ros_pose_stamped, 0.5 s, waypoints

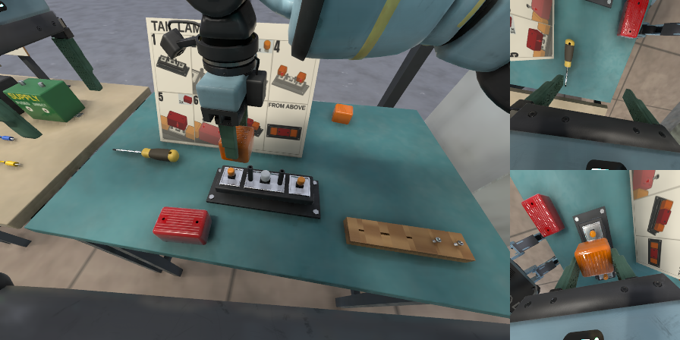R 452 52 165, -1 1 -100, 99 -15 -1, 55. L 437 301 235, 0 0 -100, -100 9 0, 110. Base. Head 4 52. Camera 214 5 384, 61 4 -79, 6 -100 0
right_pose: {position: {x: 0.4521, y: 0.0518, z: 0.1645}, orientation: {x: -0.757, y: -0.653, z: 0.000, w: 0.004}}
right_gripper: {position: 0.0551}
left_pose: {position: {x: 0.4372, y: 0.3005, z: 0.2345}, orientation: {x: 0.674, y: -0.739, z: 0.000, w: 0.001}}
left_gripper: {position: 0.1100}
base: {forward: 0.0000, left: 0.0000, turn_left: 0.000}
head: {pan: 0.063, tilt: 0.907}

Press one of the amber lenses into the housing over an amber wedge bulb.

right_pose: {position: {x: 0.4516, y: 0.0729, z: 0.0978}, orientation: {x: -0.740, y: -0.673, z: -0.003, w: 0.001}}
right_gripper: {position: 0.0481}
left_pose: {position: {x: 0.4371, y: 0.3004, z: 0.2346}, orientation: {x: 0.674, y: -0.739, z: 0.000, w: 0.001}}
base: {forward: -0.0001, left: 0.0000, turn_left: 0.000}
